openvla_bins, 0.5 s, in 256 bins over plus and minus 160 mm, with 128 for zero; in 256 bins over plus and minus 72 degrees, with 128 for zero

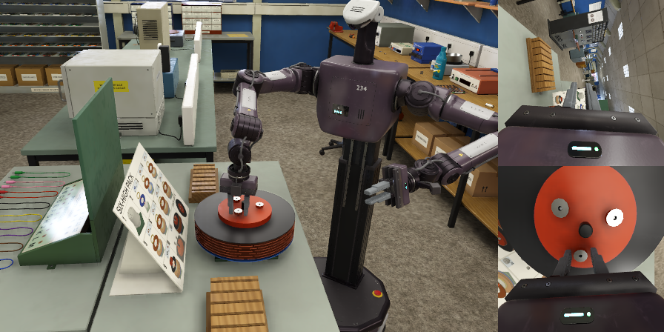R -33 142 1326, -2 90 44, 98 10 -16, 37. L 317 80 1085, -85 27 -45, -17 -95 -25, 16. Base. Camera 1680, 2 -90 -44

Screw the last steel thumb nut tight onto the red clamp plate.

128 128 128 128 126 127 74 128 128 128 128 128 128 36 128 128 128
